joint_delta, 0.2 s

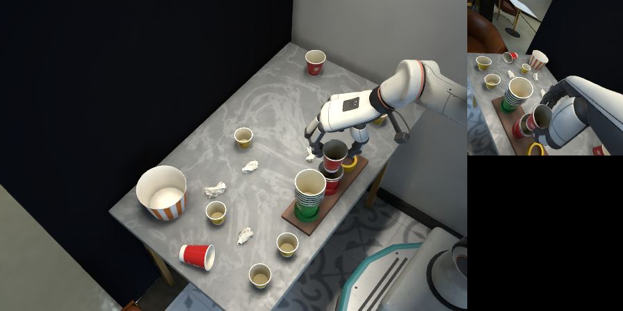R joints 15 -20 123 16 62 -76, 480 5 191, 1 0 -100, 86 50 1, 57, tips 21 26 177, 33 104 178, 9 103 178, -14 58 89, -30 56 80. Torso joints 234. Base. Camera 178 628 1152, 42 -38 -82, -74 -67 -7

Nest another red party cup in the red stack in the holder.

R502496523515484491497t500502500i501500500m500498500r500500500l500500500 B500500500
